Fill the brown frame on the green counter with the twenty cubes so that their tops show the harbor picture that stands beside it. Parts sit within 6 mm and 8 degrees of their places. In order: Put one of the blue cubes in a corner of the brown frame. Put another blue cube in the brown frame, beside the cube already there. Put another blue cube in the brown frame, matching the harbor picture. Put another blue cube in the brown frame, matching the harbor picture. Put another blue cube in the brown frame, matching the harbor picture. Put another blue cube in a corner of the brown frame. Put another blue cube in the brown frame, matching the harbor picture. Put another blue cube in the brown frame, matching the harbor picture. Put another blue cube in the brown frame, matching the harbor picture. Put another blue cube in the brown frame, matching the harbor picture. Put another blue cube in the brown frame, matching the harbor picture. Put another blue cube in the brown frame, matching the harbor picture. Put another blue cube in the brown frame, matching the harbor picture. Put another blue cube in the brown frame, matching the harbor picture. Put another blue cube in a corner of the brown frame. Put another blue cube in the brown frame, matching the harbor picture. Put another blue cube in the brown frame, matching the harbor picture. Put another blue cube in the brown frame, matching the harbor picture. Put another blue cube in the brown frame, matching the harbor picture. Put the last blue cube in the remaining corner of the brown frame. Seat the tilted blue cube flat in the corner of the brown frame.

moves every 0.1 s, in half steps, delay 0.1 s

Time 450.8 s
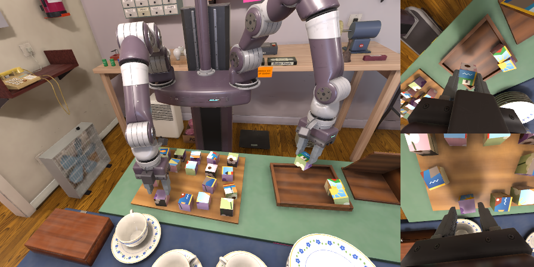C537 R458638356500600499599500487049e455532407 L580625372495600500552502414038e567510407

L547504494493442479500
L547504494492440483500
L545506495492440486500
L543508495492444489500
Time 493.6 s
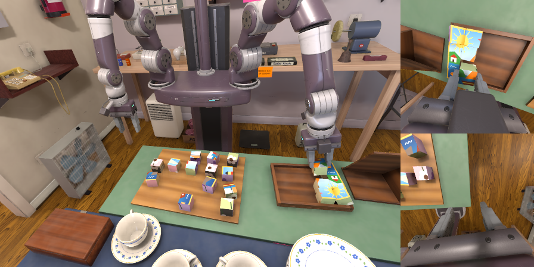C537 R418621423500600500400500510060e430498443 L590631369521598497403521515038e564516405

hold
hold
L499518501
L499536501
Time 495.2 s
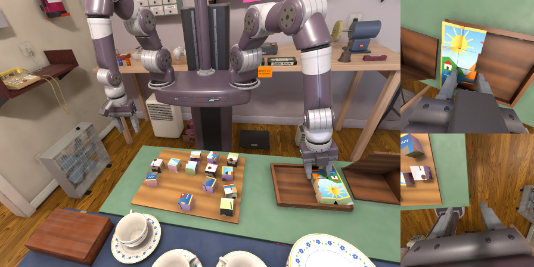C537 R418621423500600500400500510060e430498443 L591643369522598497404522515059e566525400

hold
L500494503
L499474501
L494456500500502500500
L469456497504514504500
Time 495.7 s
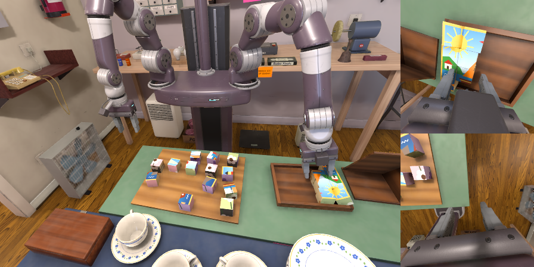C537 R418621423500600500400500510060e430498443 L591641369522598497404522515060e566524400

L439466492507526510500
R499500501 L410482490510538516500
L391494488510544519500
L383498485508548523500
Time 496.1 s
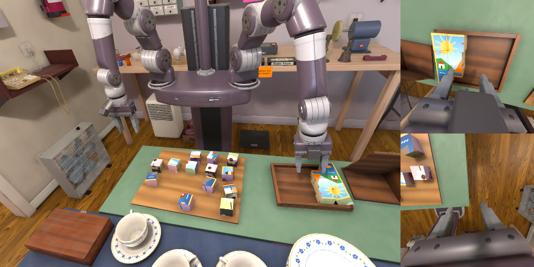C537 R418621423500600500400500510060e430498443 L577634367514599498408513536060e558517400

L379500484505550523500
L379500487504552516500
L380500485503550509500
L381500484501550504500
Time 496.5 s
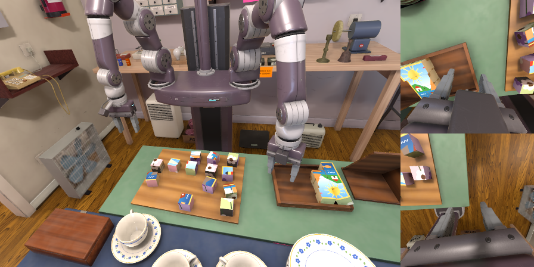C537 R418621423500600500400500510060e430498443 L555634363502600500422502563060e550517398

L381500484500552503500
L383500482500552503500
L384498484500550503489
L384498484500550503500
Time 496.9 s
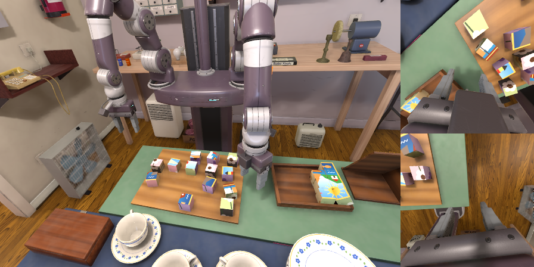C537 R418621423500600500400500510060e430498443 L531634360501600500450501587060e535518396

L383500485500550503500
L384500484499550501500
L386500482499550501500
L393500484500548503500
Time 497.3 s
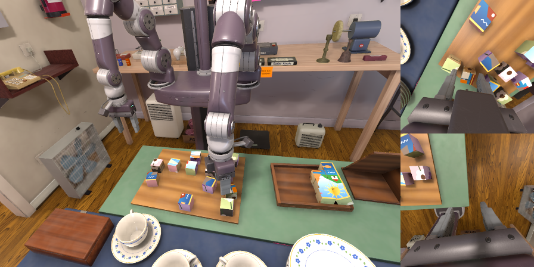C537 R418621423500600500400500510060e430498443 L507634356501600500484500599049e521522396

L401500487501542501500
L417502489499536501500
L431506492499530501500
L455514494499522501500
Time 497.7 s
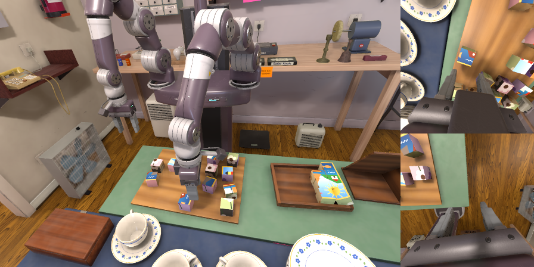C537 R418621423500600500400500510060e430498443 L486634352501600500515500599049e510529396

L473522495499514501500
L489516500499508501500
hold
L501498501
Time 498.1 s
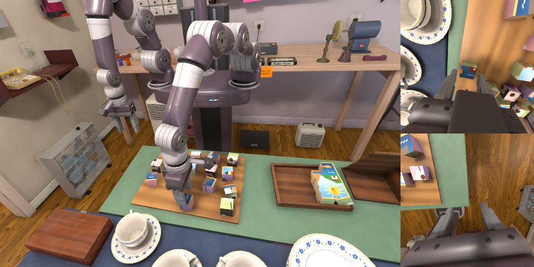C537 R418621423500600500400500510060e430498443 L479638351501600500526500596049e506534395

hold
L501500501
L501508501
L503516503
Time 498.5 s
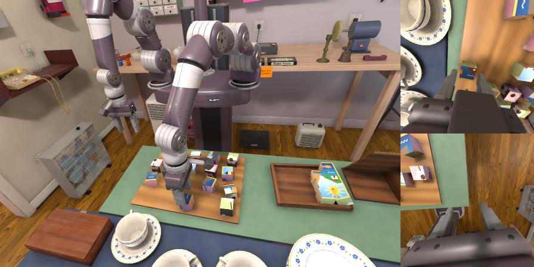C537 R418621423500600500400500510060e430498443 L479638351500600499527501596049e506534395

L504524501
L503526500
L501516501
hold
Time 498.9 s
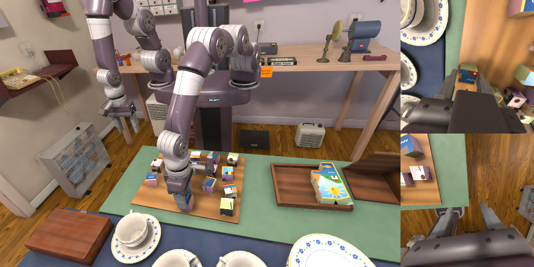C537 R418621423500600500400500510060e430498443 L479644351500600500527500596049e505537394

hold
L501498501500500500460
L501498501501500501460
L501498501501500501462
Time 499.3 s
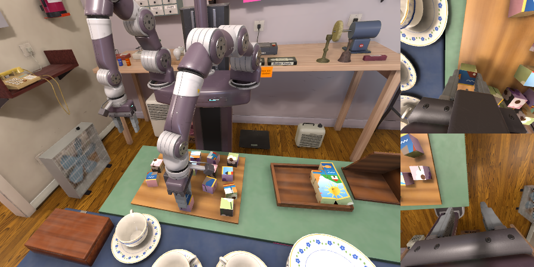C537 R418621423500600500400500510060e430498443 L479644351500600500527500596038e505538394

L501498501500500500500
hold
hold
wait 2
L504498501
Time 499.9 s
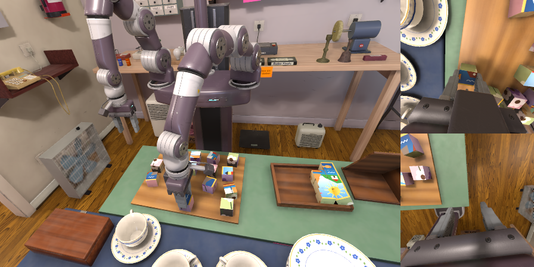C537 R418621423500600500400500510060e430498443 L479644351500600500527500596038e505538394

hold
L504498501
hold
hold
hold
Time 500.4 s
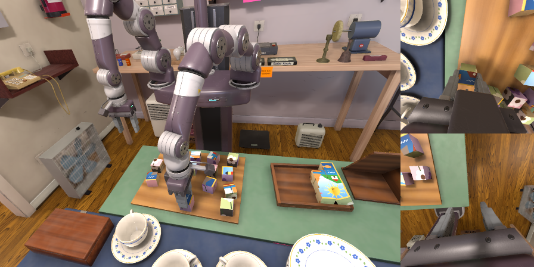C537 R418621423500600500400500510060e430498443 L480644351500600500527500596038e505538394

R520500498499486501500 L501476501
R541502491499470501500 L504452501
R558504488500456500500 L514436503500496500500
R568506484500448500500 L530434508500488500500
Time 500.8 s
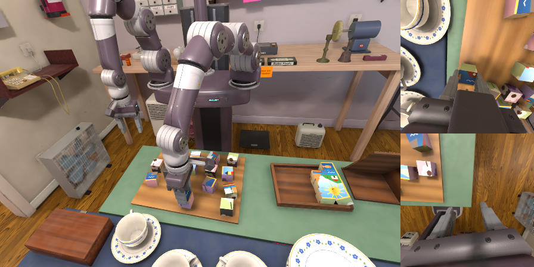C537 R425622421499600500400499491060e434498441 L480636352500600499525501597038e507532396

R575508483500442500500 L555448514500474500500
R580508482500438500500 L582468521501464499500
R584508480500436497500 L600484526501456499500
R585508479500434497500 L610494527501454499500
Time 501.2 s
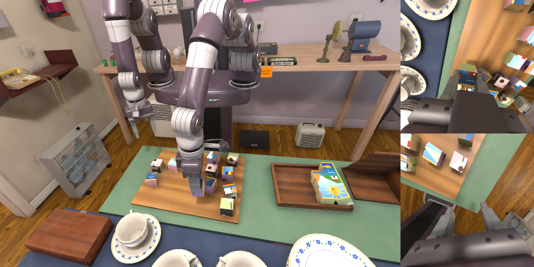C537 R439624418499600500411499455060e442499437 L493628355500600499506501600038e513523398

R584508480499434499500e555514494 L613498530500452500500e531484501
R584508480499436499500 L613500530500452500500e559470501
R582508482500438497500 L613500530500452500500e561474502
R581508480500436497500 L613498527501452499500e562478504
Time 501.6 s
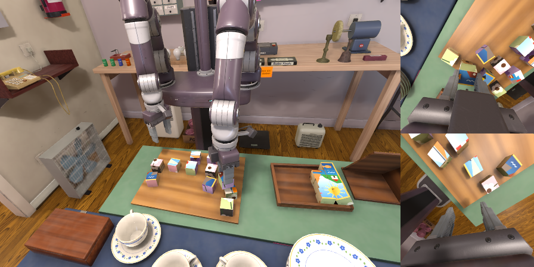C537 R456626413499600499441499419060e453501434 L516628360499600499472501596038e525515400

R581510480500436497500 L613500527501452499500e561486505
R581508480499436499500 L611500529501452499500e561488508
R582508482499436499500 L611500529500452497500
R581508480499436499500 L610500530500452497500
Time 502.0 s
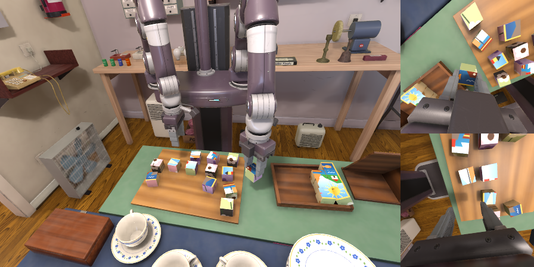C537 R474628409499600499483499401060e465504431 L539628366499600500441500581038e539511401

R581508480501436499500 L610500530500452494500
R581508480501436499489 L611500529499452493500
R581510480500436497500 L616500527497452486500
R580510479500436497500 L613498527496454482500
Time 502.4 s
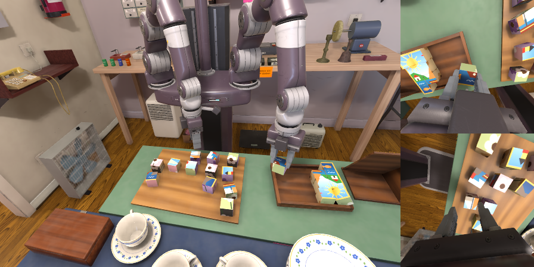C537 R491630405499600499530500404049e476508430 L562628372502600499417502555038e552510404

R578508480500436497500 L603498526495458480500
R578508480499436499500 L594498523493462481500
R578508480499436499500 L582498518492466483500
R578510480500438497500 L569502517493472484500
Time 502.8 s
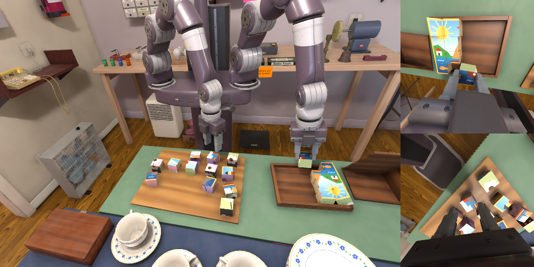C537 R508632401499600499569500428049e485514429 L583629377515599498405515529038e562510408

R571510481500444497500 L548510512496480490500
R558514485499450499500 L530516508497486494500
R541520491499462499500 L515512505
R524522496500476500500
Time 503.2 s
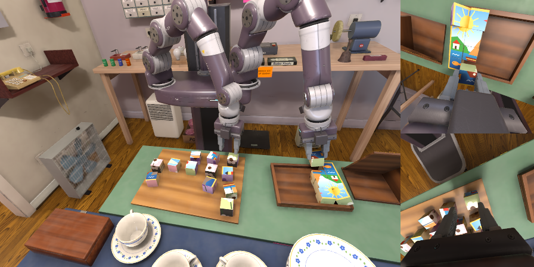C537 R522635397500600499592500460049e493520428 L592631379521598497403521515038e566513409

R510514499501488499500 L497498503499500499500
hold
R499500501499500499500
hold
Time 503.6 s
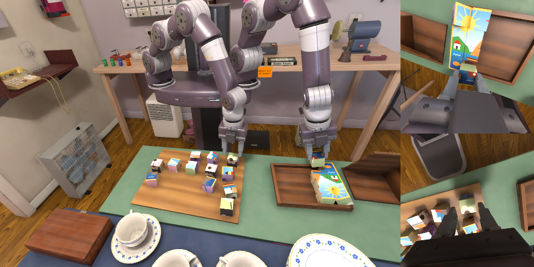C537 R524638396500600500594500467049e496524427 L592632379521598497404522515038e566513409

L500498503
hold
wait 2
L496496501
hold
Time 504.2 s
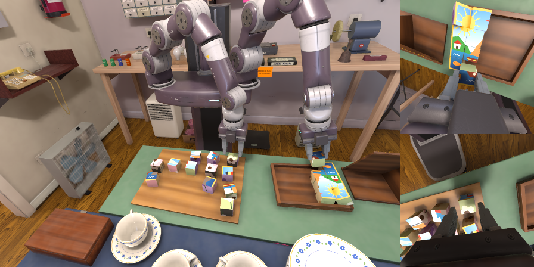C537 R524638396500600499594500467049e496524427 L592632379521598497404522515038e566513409

L497498503
hold
hold
R499506501 L499516501
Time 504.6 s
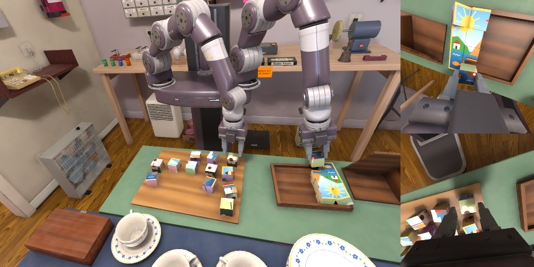C537 R524638396500600499594500467049e496524427 L592632379521598497404522515038e566513409

R499516501 L499534499
R499524501 L499534496
R499524501 L499522496
R499516501 L497514500
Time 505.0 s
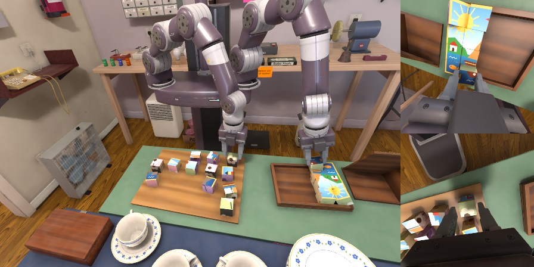C537 R524642396500600499594500467049e497526426 L592638378521598497403522515038e567518407

L499512501
L501516501
R500498503500500500460 L506518500
R500498503500500500460 L504512501
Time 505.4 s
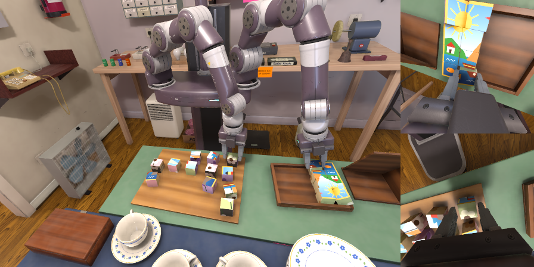C537 R524644396500600499594500467049e497528425 L592641378521598497403521515038e567521405

R499498501500500500460 L499506501
hold
hold
R499498501500500500462
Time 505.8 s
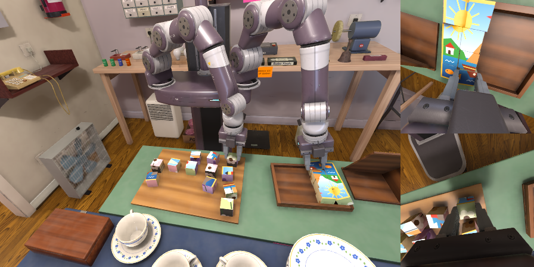C537 R524644396500600499594500467038e497528425 L593643378522598497404522515038e568523405

hold
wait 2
R500476503 L499500501500500500522
R499454501 L499496501
R497442500500504497500 L499478501
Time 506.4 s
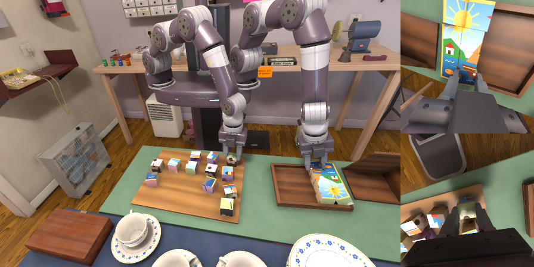C537 R524642396500600499594500467038e497527426 L593643378522598497404522515046e568523405

R496446499500512494500 L494456503499500501500
R496460499503524489500 L472444505500502511500
R497472494505534485500 L445442506501504524500
R496480490507544479500 L422450506501504533500
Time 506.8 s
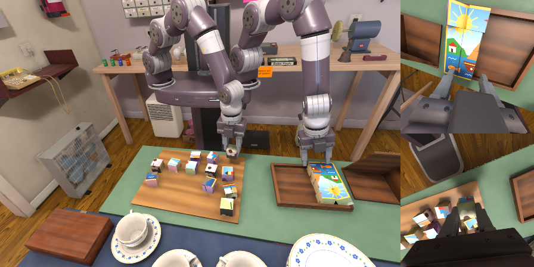C537 R524632396505600500591496459038e492519428 L591636378519598497403519515060e567516406

R496478487509550475500 L409458504501506538500
R493478487509554472500 L402460505501506538500
R493478484508554470500 L401458507499506540491
R492480483506552466500 L404458507499506540500
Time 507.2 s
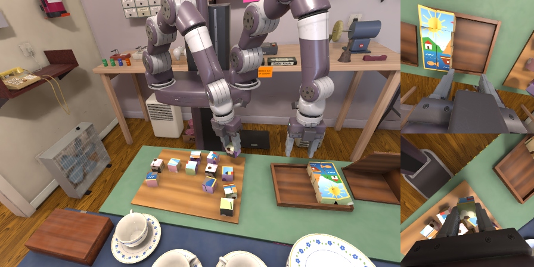C537 R523627393522598501570485430038e485516427 L573626379495600497402496519060e564507410

R493480481505552465500 L404458507499506540500
R493482479505550462500 L402458505498506538500
R495482480505548459500 L404456507496506540500
R493480479505546456500 L407458507496506540500
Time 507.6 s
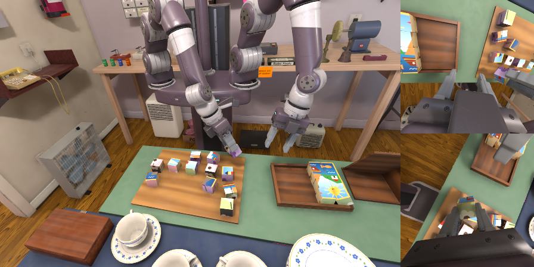C537 R522624389545589494534476409038e477514427 L554618380469595497407471523051e559503414

R493480479504542455500 L412464507497504537500
R495482480504536458500 L419476506498504532500
R493484481504532460500 L429488504498504527500
R492484483502524468500 L446500502498502521500
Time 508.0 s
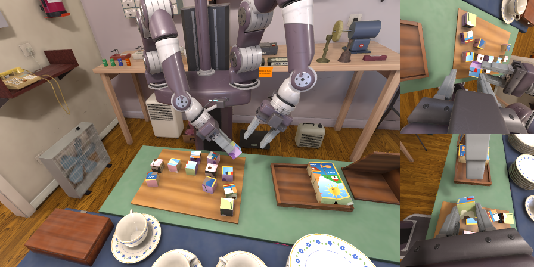C537 R521620385567572480497476403038e469518428 L536611381447585497418449527051e557502415

R490486484502516476500 L462510504500502514500
R494492491502508487500 L480508502
hold
L499498504499500501500
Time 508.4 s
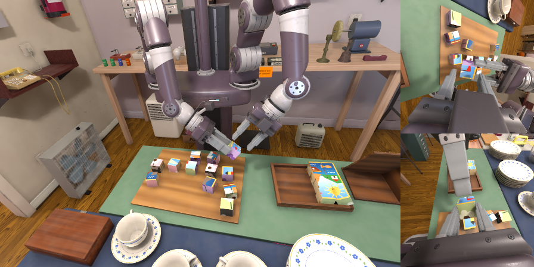C537 R519618381575560472481480404038e466521426 L527612381438579498424441528051e556505412

hold
L499498501
L497500500
L489508500
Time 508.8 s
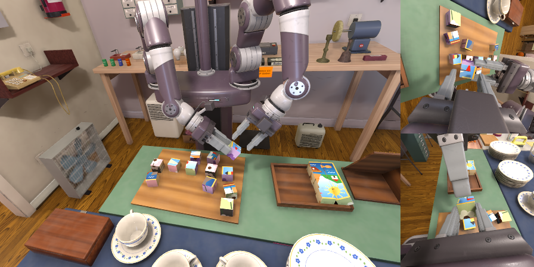C537 R519618381575560472481480404038e466521426 L527612381438578497424441528051e556505412

L480518502
L477522502
L480520502
L487512501
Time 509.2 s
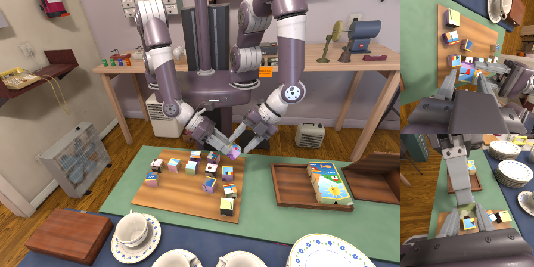C537 R519618381575560472481480404038e466521426 L524616381438578497424441528051e554507409

hold
hold
L500496503500500500460
L500498503500500500460
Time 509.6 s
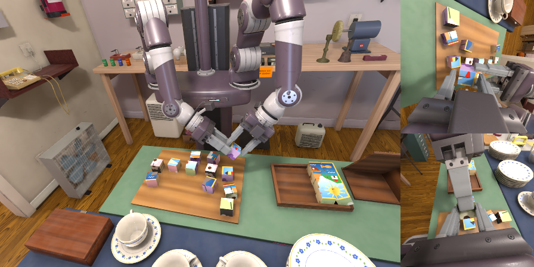C537 R519618381575560472481480404038e466521426 L523618381438578497424441528051e554509408

L499498501499500499460
L499498501499500499490
L499498501500500500490
L499498501500500500490
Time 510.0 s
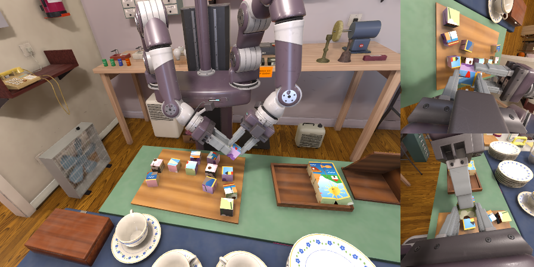C537 R519618381576559472481479404038e466521426 L523617381438578497424441528038e554508408

hold
hold
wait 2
R499498504500500500511
hold
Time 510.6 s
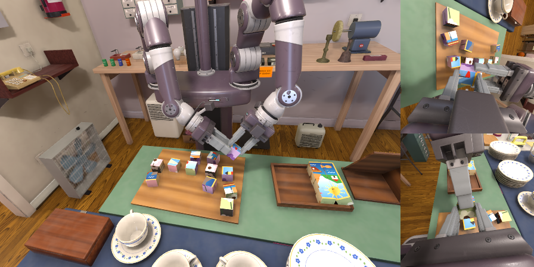C537 R519618381575559472481480404038e466521426 L523617381438578498424441528038e554508408

hold
L499498504
R493494504
R481484507
R463476516500500503511 L506494500501498499500
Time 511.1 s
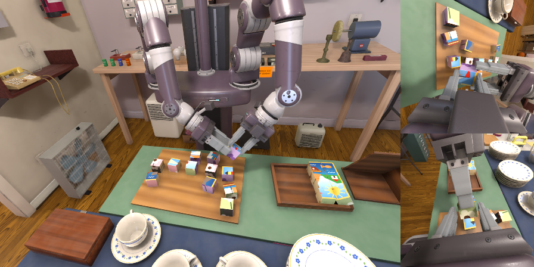C537 R519618381575560472481480404049e465521427 L523617381438578497424441528038e554508408

R440470524503500509500 L518486499503494497500
R420480535507500516500 L531486495509484494500
R403496544508500523500 L540494487516474490500
R393508548511500528500 L548506478520464486500
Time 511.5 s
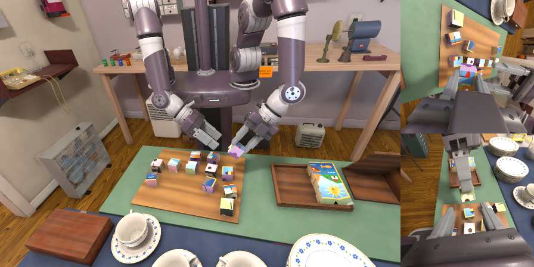C537 R507613386572564473482480404060e459514432 L527616380440580496422442522038e555507410

R390512548512500530500 L556514471522456482500
R390514550514500531500 L563516467523450481500
R389514552514500531500 L566516467522448482500
R390512550512500533500 L567516469520446483500
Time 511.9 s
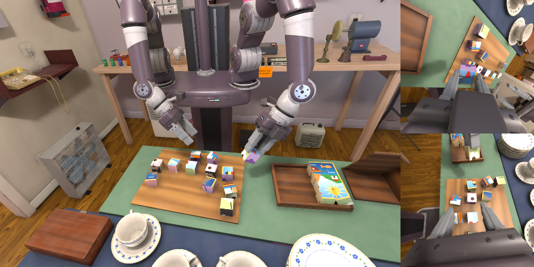C537 R484615395557579478485484402060e451506437 L538618374450587493414450488038e558507409

R389512549512500533500 L568516467519444482500
R387512550512500533500 L568516467516442482500
R387512550514500531500 L567516466514442483500
R387512550512500533500 L567514466510442485500
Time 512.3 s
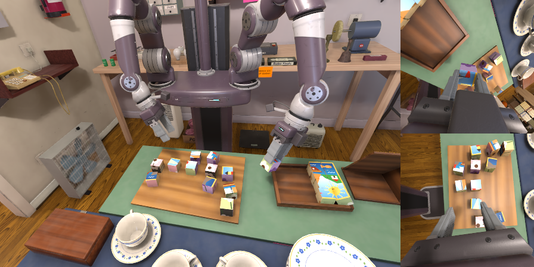C537 R458618407536592486488490401060e442500442 L554622366467594488424466444038e562509406

R390510550512500533500 L568514467509442486500
R393510550514500531500 L568514467506440486500
R402510545512500530500 L566514467506442486500
R412508538509500527500 L561514469502444487500
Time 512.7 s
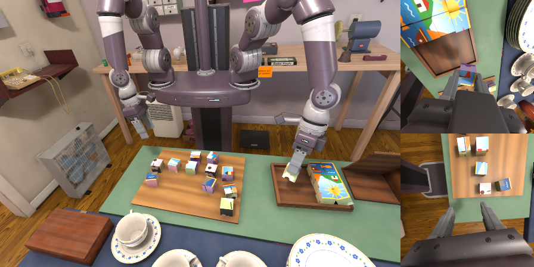C537 R438619415518598493489495401060e437498443 L567625360480597484448476418038e565511404

R426506533508500523500 L554514473500450489500
R442506529507500519500 L543516481499460490500
R453504523504500513500 L530520488499472493500
R467502515503500509500 L516518493497484497500
